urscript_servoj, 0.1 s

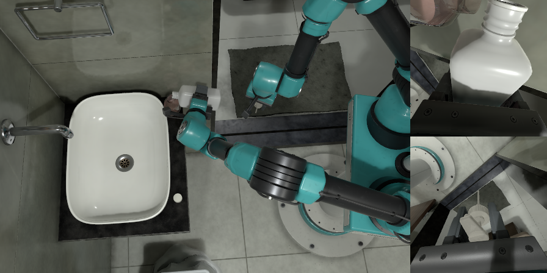R joints -10 39 136 -68 22 2, 484 -154 819, 0 0 -100, 97 -26 1, 33. L joints -10 63 94 -102 -43 114, 690 -130 851, 3 -89 -46, -13 -46 88, 64. Camera 576 433 2077, 6 -32 -94, -99 -15 -1
servoj([-0.1692, 0.6788, 2.3707, -1.1846, 0.3793, 0.0308]) # right
rq_move(166) # right
servoj([-0.1816, 1.1034, 1.6476, -1.7849, -0.7419, 1.9925]) # left
rq_move(82) # left

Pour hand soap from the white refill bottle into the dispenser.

rq_move(178) # right
servoj([-0.1782, 1.1053, 1.6313, -1.8257, -0.7656, 2.0756]) # left
rq_move(89) # left
